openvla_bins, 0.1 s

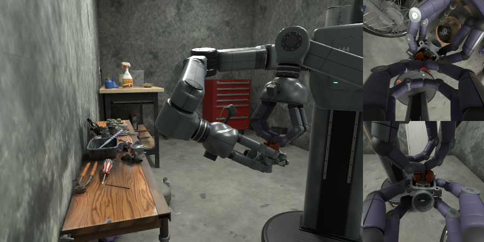R 218 101 644, 89 40 22, 19 10 -98, 53, tips 23 -36 175, 22 36 175, -22 11 174, -22 -17 173. L 259 60 659, -11 98 15, -70 -18 69, 1, tips 23 10 156, 22 -11 156, -22 -8 155, -22 8 155. Camera 337, 0 -98 -18

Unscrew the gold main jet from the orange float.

128 128 128 128 128 128 64 128 128 128 128 128 128 128 128 128 128 128 128 128 128 128 128 128 128 14 128 129 128 128 127 128 128 127 128 128 129 128
